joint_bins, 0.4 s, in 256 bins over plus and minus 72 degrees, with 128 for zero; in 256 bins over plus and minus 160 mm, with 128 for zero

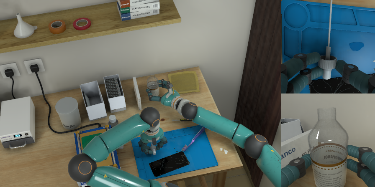R joints 129 3 -61 48 18 -26 143, 710 369 64, 65 75 -15, 75 -66 0, 47, tips 0 -31 145, 12 33 146, -12 33 146. L joints 90 131 -24 134 -56 84 -23, 397 328 35, 11 1 -99, 39 -92 4, 18, tips 0 19 145, 12 -20 146, -12 -13 146. Torso joints 118. Camera -478 150 1315, 67 16 -73, 16 -98 -7

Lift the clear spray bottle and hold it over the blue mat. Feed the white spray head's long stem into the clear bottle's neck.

131 131 128 132 135 126 124 66 128 128 128 128 128 128 128 128 128 132 130 122 109 149 134 127 7 128 128 128 128 128 128 128 128 128 128
